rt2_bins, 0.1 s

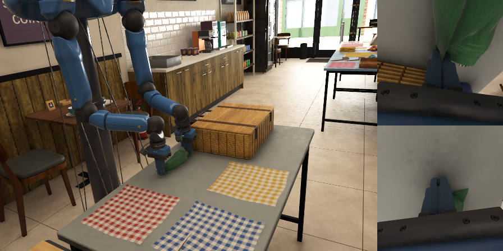R 400 -115 823, 0 0 -100, -100 -5 0, 3. L 414 114 825, 0 21 -98, -100 -5 -1, 6. Base. Camera 1115 -1030 1451, -49 80 -34, 87 49 -7

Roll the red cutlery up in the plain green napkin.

0 128 128 128 128 128 128 255 128 128 128 128 128 128 255 128 128 128
